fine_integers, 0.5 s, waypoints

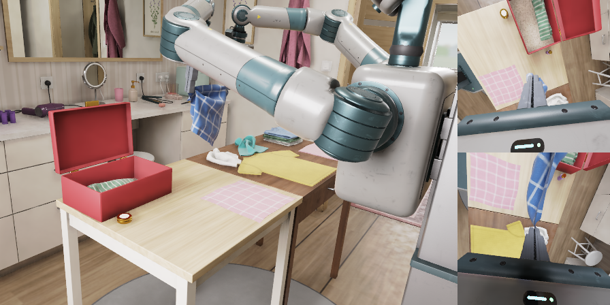R 700 -264 370, 14 0 -99, 99 8 14, 2. L 701 -43 373, 14 0 -99, 97 -18 14, 2. Base. Camera -111 859 534, 55 -78 -30, -80 -59 7
70007,-26382,37027,20546,22349,1492,174,70072,-4329,37337,23386,19439,1666,189,0,0,0

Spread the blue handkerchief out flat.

69972,-26363,38632,20555,22349,1476,0,70020,-4309,38986,23388,19427,1667,11,15,-4,-1
